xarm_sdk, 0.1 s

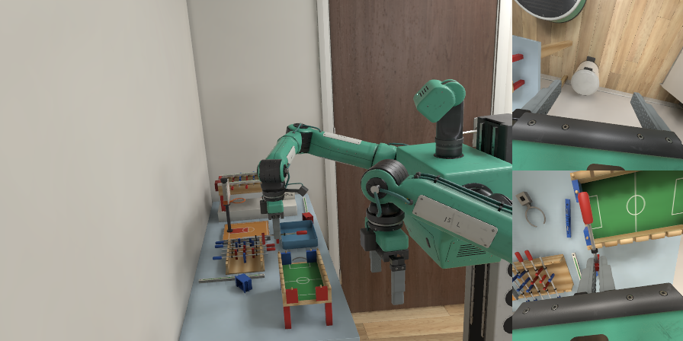R 561 -76 962, 0 0 -100, 6 100 0, 6. L 395 436 1071, 0 0 -100, 0 100 0, 110. Base. Camera 665 1196 1550, -4 -96 -28, -99 7 -9
right.set_servo_cartesian([561.1, -76.1, 961.7, -179.8, 0.2, 176.7])
right.set_gripper_position(49)
left.set_servo_cartesian([395.3, 436.2, 1071.4, -179.9, -0.2, -180.0])
left.set_gripper_position(850)
base.move(0.0, 0.0, 0.0)

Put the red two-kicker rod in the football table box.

right.set_servo_cartesian([531.2, -20.8, 964.0, -180.1, 0.2, 176.7])
right.set_gripper_position(3)
left.set_servo_cartesian([395.3, 436.1, 1071.4, -180.0, -0.1, -180.0])
base.move(-0.1, 0.2, 0.0)
